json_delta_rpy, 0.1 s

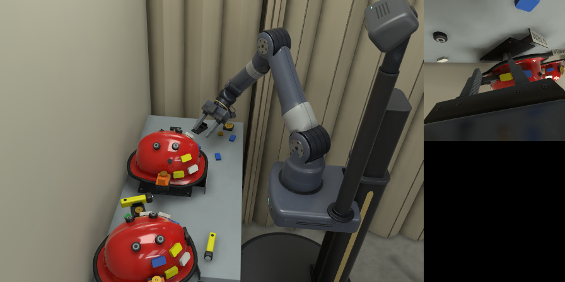R 447 -220 105, 53 59 -61, -76 65 -3, 58. Base. Camera 362 1166 1125, 2 -79 -61, -100 -7 5

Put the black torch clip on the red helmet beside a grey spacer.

{"arm": {"position": {"x": 1.7, "y": -9.6, "z": -2.8}, "rotation": {"roll": -2.8, "pitch": 2.5, "yaw": 0.2}}}
